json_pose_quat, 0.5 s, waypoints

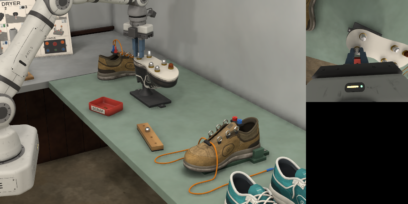R 566 382 179, 0 0 -100, 74 -67 0, 16. Camera 371 -1527 777, 12 91 -39, 99 -14 -1
{"arm": {"position": [0.566, 0.382, 0.179], "rotation": [0.002, 0.913, 0.408, -0.001], "gripper": 0.016}}

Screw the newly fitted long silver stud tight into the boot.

{"arm": {"position": [0.567, 0.382, 0.178], "rotation": [0.002, 0.744, 0.669, 0.000], "gripper": 0.027}}
